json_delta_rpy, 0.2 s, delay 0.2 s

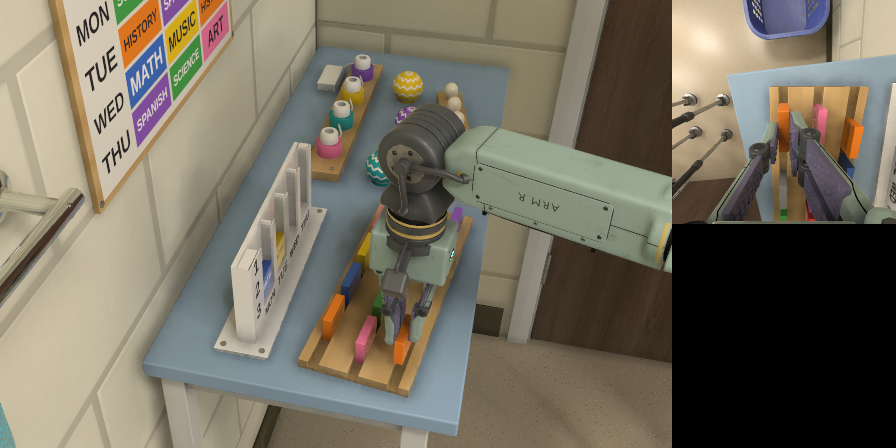R 570 315 75, 0 0 -100, 100 5 0, 11. Base. Camera 393 966 757, 30 -72 -62, -92 -39 1

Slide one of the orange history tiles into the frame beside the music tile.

{"arm": {"position": {"x": 14.5, "y": -8.1, "z": 25.5}, "rotation": {"roll": 0.3, "pitch": 0.3, "yaw": -15.7}, "grip": 0.00}}
